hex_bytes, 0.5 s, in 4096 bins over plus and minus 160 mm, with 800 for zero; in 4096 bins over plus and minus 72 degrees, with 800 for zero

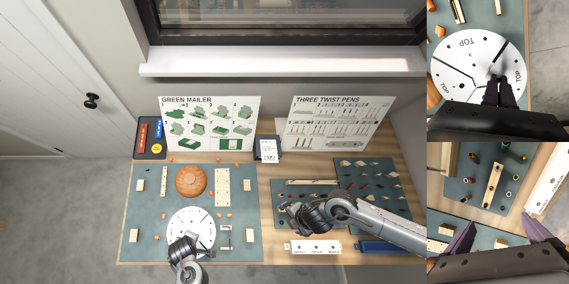R 299 822 3, 0 100 0, 51 0 -86, 94. L -91 874 -89, 0 100 0, -37 0 -93, 9. Base. Head 0 69. Camera 1812, 0 93 36, 100 0 0

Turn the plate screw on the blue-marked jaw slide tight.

8008008008008008000007FE7F6801801802B3AFFF800800800800800
